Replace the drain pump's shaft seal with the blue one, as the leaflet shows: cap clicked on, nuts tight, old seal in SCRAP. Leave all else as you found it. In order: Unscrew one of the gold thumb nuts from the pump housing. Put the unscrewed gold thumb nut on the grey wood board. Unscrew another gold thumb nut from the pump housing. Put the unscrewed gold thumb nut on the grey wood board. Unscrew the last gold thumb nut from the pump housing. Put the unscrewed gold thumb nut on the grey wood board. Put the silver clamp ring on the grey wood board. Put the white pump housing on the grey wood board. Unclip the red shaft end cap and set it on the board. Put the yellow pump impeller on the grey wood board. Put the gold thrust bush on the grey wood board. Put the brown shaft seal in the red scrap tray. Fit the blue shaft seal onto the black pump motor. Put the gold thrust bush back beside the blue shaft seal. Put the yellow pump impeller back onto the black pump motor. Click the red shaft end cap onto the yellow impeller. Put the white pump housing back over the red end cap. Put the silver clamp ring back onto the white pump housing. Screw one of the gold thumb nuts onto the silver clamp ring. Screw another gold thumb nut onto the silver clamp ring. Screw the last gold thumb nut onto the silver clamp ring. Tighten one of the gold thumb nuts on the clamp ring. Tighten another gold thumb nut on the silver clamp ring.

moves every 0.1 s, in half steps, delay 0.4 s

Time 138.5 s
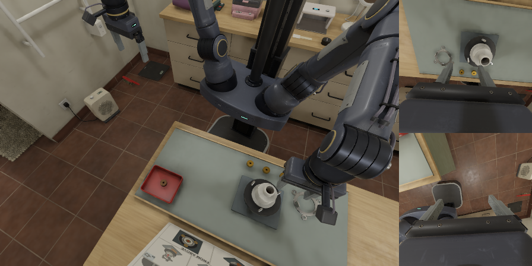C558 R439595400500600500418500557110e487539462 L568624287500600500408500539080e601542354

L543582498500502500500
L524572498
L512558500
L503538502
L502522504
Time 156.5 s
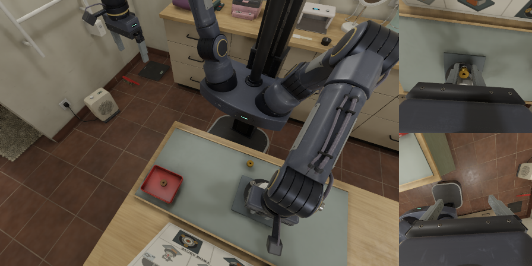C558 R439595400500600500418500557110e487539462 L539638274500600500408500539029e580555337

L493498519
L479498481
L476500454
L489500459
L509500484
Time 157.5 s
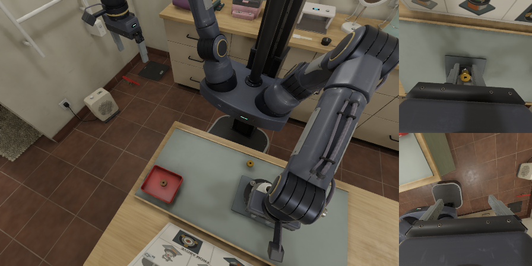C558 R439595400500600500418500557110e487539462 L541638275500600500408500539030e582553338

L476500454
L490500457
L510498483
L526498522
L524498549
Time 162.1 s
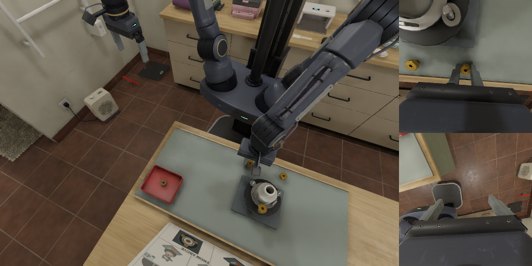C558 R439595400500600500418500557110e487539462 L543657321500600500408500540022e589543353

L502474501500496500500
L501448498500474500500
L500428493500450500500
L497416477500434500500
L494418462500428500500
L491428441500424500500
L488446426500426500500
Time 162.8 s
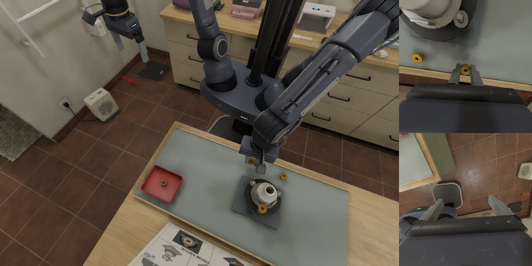C558 R439595400500600500418500557110e487539462 L543647320500600500402500522022e593541357

L489470424500434500500
L490488434498444499500
L494504459498462499500e462510485
L498512480500476500500
L500510493499488502500
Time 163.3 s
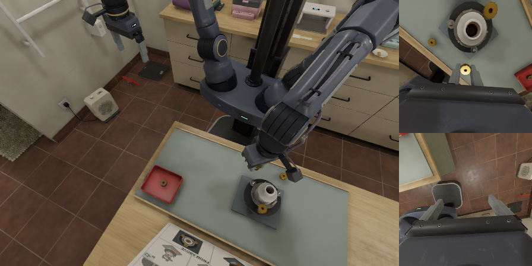C558 R439595400500600500418500557110e487539462 L540631304500600501409500457022e590541357

hold
hold
hold
hold
hold
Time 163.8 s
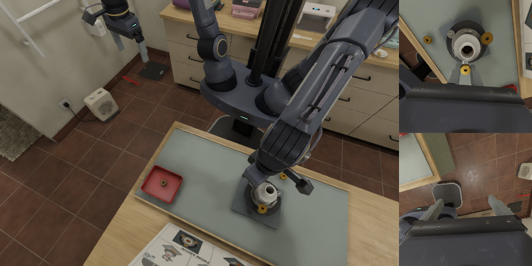C558 R439595400500600500418500557110e487539462 L539633298500600500420500440022e584543354

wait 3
L502502501
L502504501
L502506501
L502504501
hold
hold
L501506503
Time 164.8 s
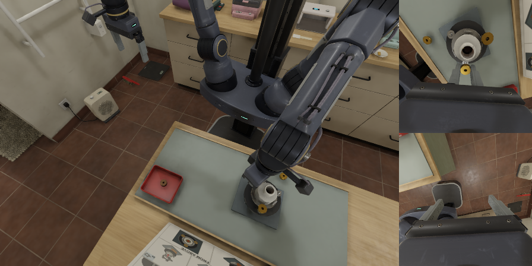C558 R439595400500600500418500557110e487539462 L539634298500600500420500440022e584543354

L501514503
L502514501
L502510501500500500510
L502504501500500500507
hold
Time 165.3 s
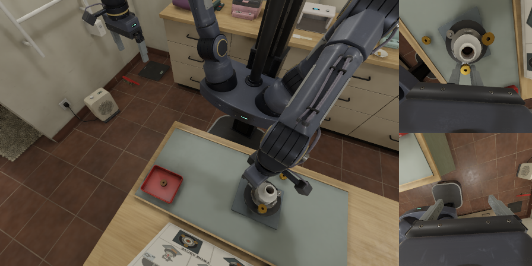C558 R439595400500600500418500557110e487539462 L539636298500600500420500440022e584543354

hold
hold
hold
L503500502
L513500498
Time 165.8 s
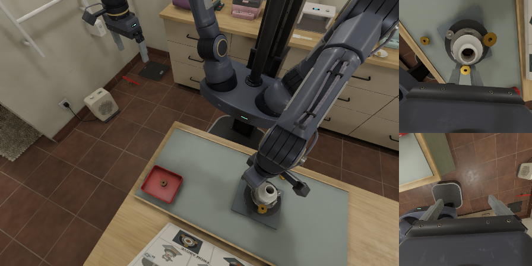C558 R439595400500600500418500557110e487539462 L539637298500600500420500440029e583543353

L517500498
L496500519
L475500539
L470500531
L481498505
L507498472
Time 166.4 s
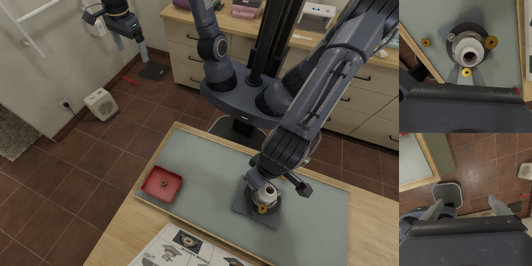C558 R439595400500600500418500557110e487539462 L539638300500600500420500440030e584543354

L530500457
L536500470
L523500497
L496498530
L473496547
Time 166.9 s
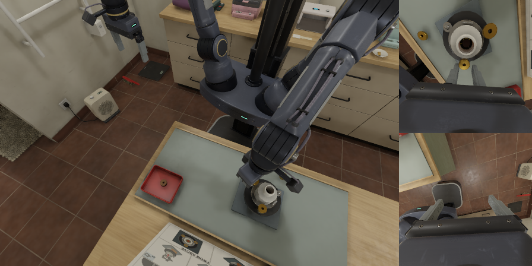C558 R439595400500600500418500557110e487539462 L539638298500600501420501440030e582544353

L468498535
L481498505
L506500471
L531500455
L536500470
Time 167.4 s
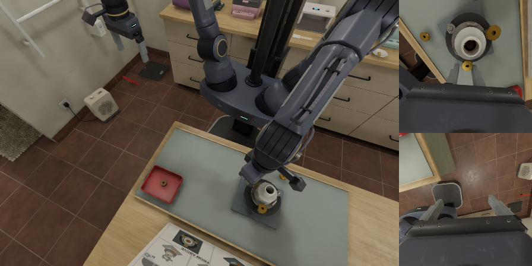C558 R439595400500600500418500557110e487539462 L537638303500600500420500440029e583543355

L520500498
L494498529
L473496547
L469498533
L482498503
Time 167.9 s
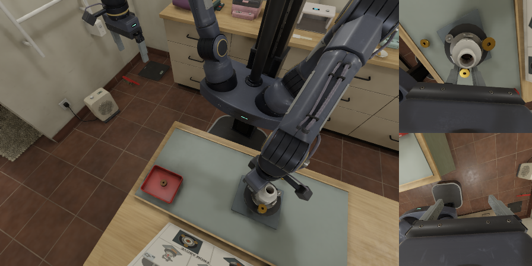C558 R439595400500600500418500557110e487539462 L541638297500600500420500440029e584544353

L507498469
L531500455
L537500468
L521500496
L493498531
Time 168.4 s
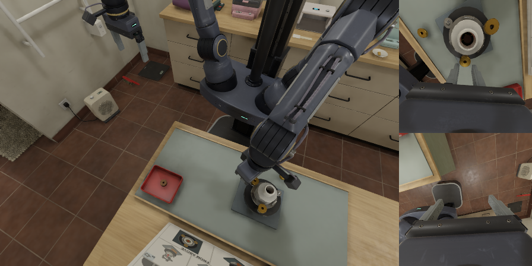C558 R439595400500600500418500557110e487539462 L538638300501600501420501440030e582543354

L473496547
L470498531
L482498503
L508500470
L531500455
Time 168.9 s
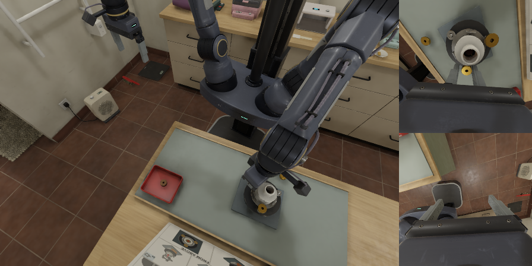C558 R439595400500600500418500557110e487539462 L537638303500600500420500440029e583543355

L534500469
L521498496
L496498530
L473498547
L469498533
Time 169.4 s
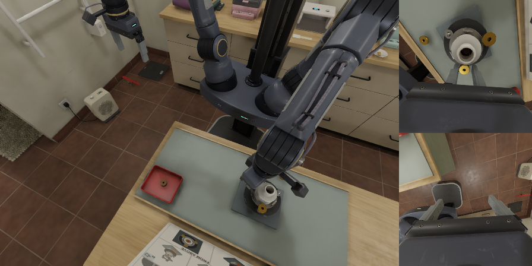C558 R439595400500600500418500557110e487539462 L540638297500600500420500440030e583544352

L482498503
L508500470
L531500455
L535498467
L520498498
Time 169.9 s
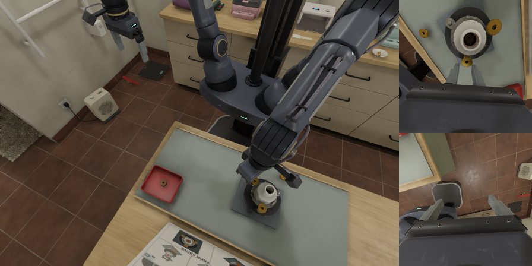C558 R439595400500600500418500557110e487539462 L536638301500600500420500440029e582543355

L496500530
L473498547
L469498533
L480498502
L507500469
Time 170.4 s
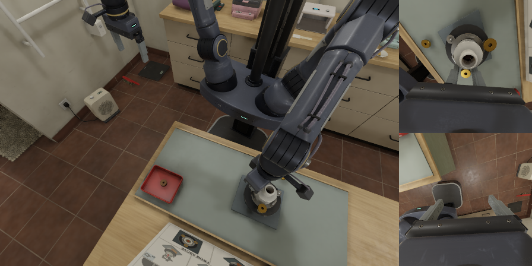C558 R439595400500600500418500557110e487539462 L539638300500600500420500440030e584543354

L531500455
L537498468
L521498496
L496498530
L473498547
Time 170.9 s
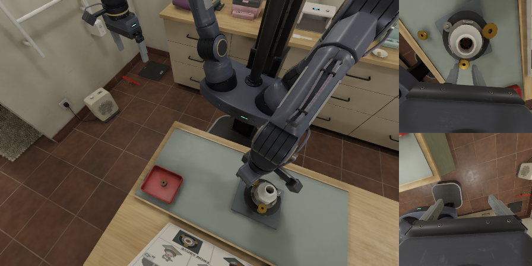C558 R439595400500600500418500557110e487539462 L540638297500600501420501440030e582544353

L468498535
L481498505
L507498472
L531500455
L535500467
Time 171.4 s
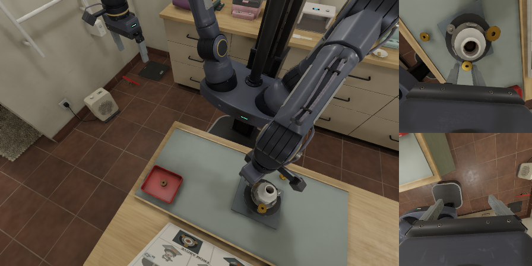C558 R439595400500600500418500557110e487539462 L536638303500600500420500440029e583543355

L521500496
L496498530
L473496547
L469498533
L482498503
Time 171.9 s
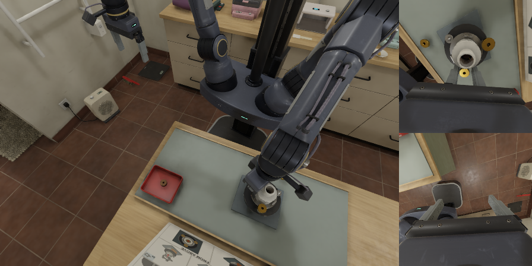C558 R439595400500600500418500557110e487539462 L541638297500600500420500440029e584544353

L507500469
L531500455
L534500469
L524500491
L512498507
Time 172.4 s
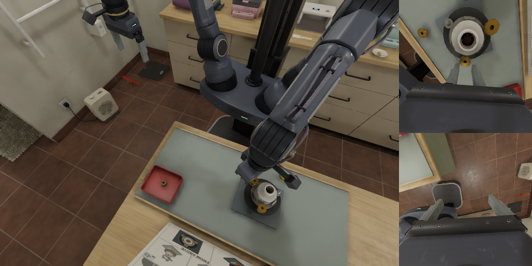C558 R439595400500600500418500557110e487539462 L537638301500600501420501440031e582543354

hold
L502498504
hold
L500500507
L485498526
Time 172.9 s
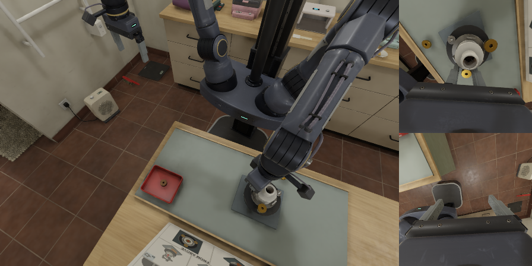C558 R439595400500600500418500557110e487539462 L542638297500600500420500440030e584543353

L470498543
L469498533
L479498504
L507500469
L531500455
L538498467
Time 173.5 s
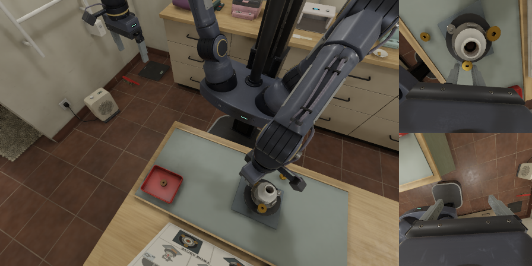C558 R439595400500600500418500557110e487539462 L536637303500600500420500440029e583543355

L526500492
L497500528
L473498547
L466498538
L480498507
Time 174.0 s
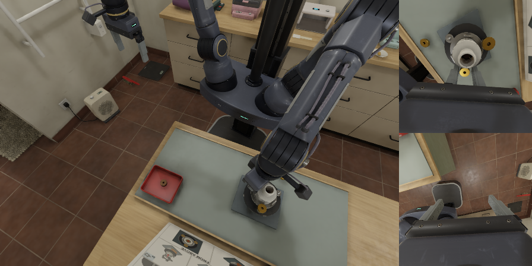C558 R439595400500600500418500557110e487539462 L541638297500600500420500440029e584544353

L507498472
L530500457
L528500472
L509500496
L501498510
